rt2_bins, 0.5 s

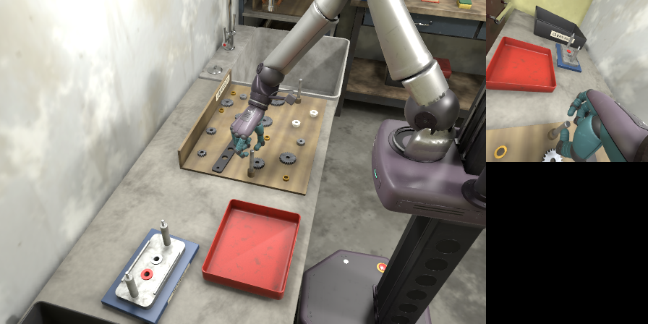R 486 -12 958, -14 10 -98, 60 80 0, 14, tips 17 26 107, 17 67 107, 6 43 74, -10 40 66, -21 39 60. Base. Camera 357 810 1697, 13 -72 -68, -98 -20 1

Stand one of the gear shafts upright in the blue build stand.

0 128 128 120 128 128 128 217 128 128 128 128 128 128 128 128 128 128 128 128 128 128 128 128 128 128
